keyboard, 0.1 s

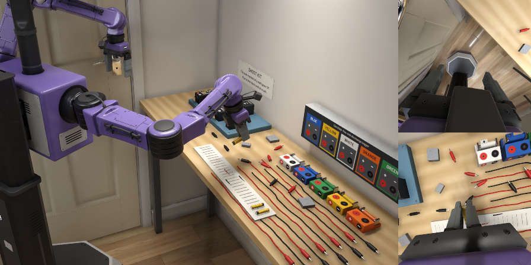R 167 715 1297, 32 94 14, 41 0 -91, 13. L -321 596 1614, 0 100 0, 81 1 -58, 94. Base. Camera 823, 1 48 88, 100 -1 0

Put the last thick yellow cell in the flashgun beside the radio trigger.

R> a4 r2 w28 i2 l3 x13
